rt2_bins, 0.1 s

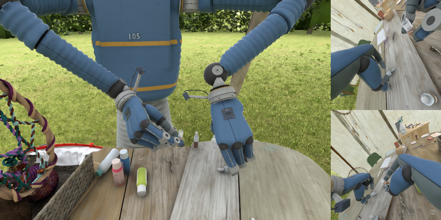R 588 176 127, 15 85 -50, 99 -17 0, 0, tips 19 60 195, 32 97 200, 11 72 102, -18 68 91. L 617 357 36, 1 26 -97, -100 3 0, 19, tips 30 -44 176, 31 -107 178, 11 -70 119, -19 -64 107. Camera 1086 128 491, -89 2 -46, 3 100 -2

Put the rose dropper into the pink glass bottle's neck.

0 128 128 128 128 128 128 255 128 128 128 128 128 128 128 128 128 128 128 128 128 128 126 128 128 128 224 128 128 128 128 128 128 128 128 128 128 128 128
